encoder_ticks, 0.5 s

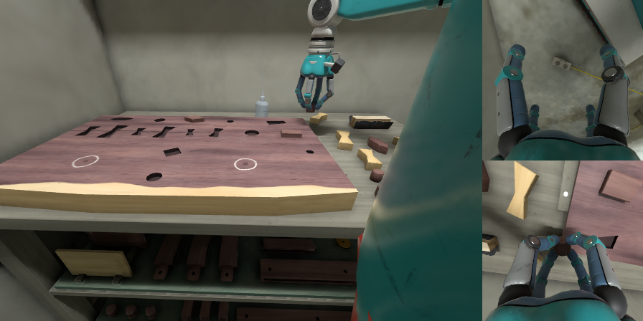R joints -10 90 5 91 90 -84 -3, 319 -636 896, -1 -1 -100, 100 3 -1, 21, tips 0 -16 123, 16 0 123, 0 18 123, -18 0 123. L joints -11 32 -55 56 -162 23 -49, 45 375 378, 0 0 -100, 0 -100 0, 126, tips 0 73 123, 73 0 123, 0 -73 123, -73 0 123. Torso joints 423. Base. Head -52 30. Camera 132 -71 1040, 53 -68 -50, -79 -61 0
1931,3076,2108,3088,3068,1089,2011,21,0,-16,123,16,0,123,0,18,123,-18,0,123,1922,2411,1420,2687,206,2314,1487,126,0,73,123,73,0,123,0,-73,123,-73,0,123,423,0,0,2048,1456,2392

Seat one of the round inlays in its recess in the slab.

2132,3026,1958,3281,3017,1030,2267,6,0,-6,118,3,0,117,0,4,116,-4,0,116,1922,2411,1420,2687,206,2314,1487,126,0,73,123,73,0,123,0,-73,123,-73,0,123,423,0,0,2048,1456,2392
